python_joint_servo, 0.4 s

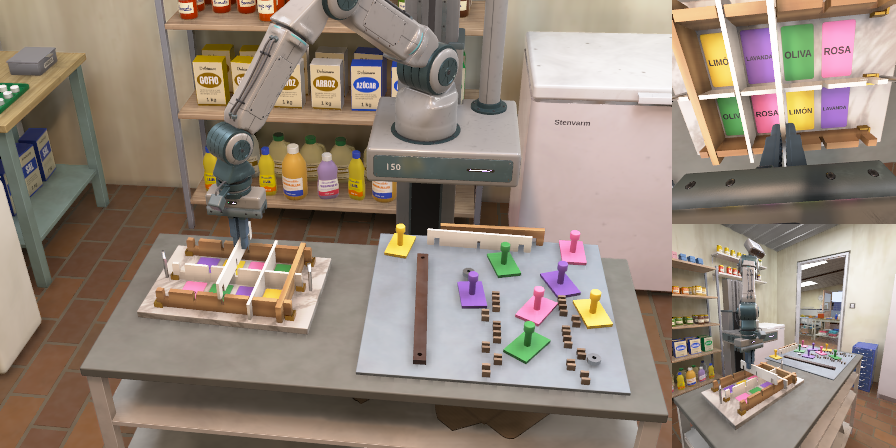R joints 37 45 -3 93 3 42 -39, 495 -350 90, 0 0 -100, -4 -100 0, 5. Torso joints 422. Base. Camera 1835 69 1009, -83 -14 -54, -14 99 -3
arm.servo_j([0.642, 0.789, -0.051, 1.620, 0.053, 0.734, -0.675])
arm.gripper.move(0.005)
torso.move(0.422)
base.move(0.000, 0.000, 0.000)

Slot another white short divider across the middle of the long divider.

arm.servo_j([0.644, 0.805, -0.050, 1.621, 0.054, 0.716, -0.676])
arm.gripper.move(0.000)
